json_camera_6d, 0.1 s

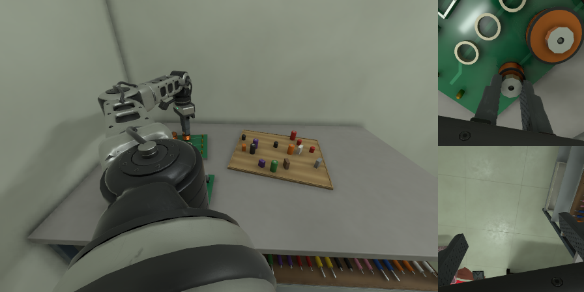R 358 126 -131, 0 83 55, -31 -52 79, 110. L -144 -68 741, 0 83 55, -54 -46 70, 23. Base. Head 72 33. Camera 408, 0 -84 -55
{"right": {"position": [0.358, 0.126, -0.131], "rotation": [-0.951, 0.171, -0.259, -0.310, -0.523, 0.794], "gripper": 0.110}, "left": {"position": [-0.144, -0.068, 0.741], "rotation": [-0.840, 0.299, -0.453, -0.543, -0.465, 0.699], "gripper": 0.023}, "base": [0.000, 0.000, 0.000], "head": [1.256, 0.582]}

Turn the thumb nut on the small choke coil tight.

{"right": {"position": [0.358, 0.126, -0.131], "rotation": [-0.951, 0.171, -0.259, -0.310, -0.523, 0.794], "gripper": 0.110}, "left": {"position": [-0.144, -0.068, 0.741], "rotation": [-0.937, 0.192, -0.291, -0.348, -0.518, 0.781], "gripper": 0.000}, "base": [0.000, 0.000, 0.000], "head": [1.255, 0.583]}
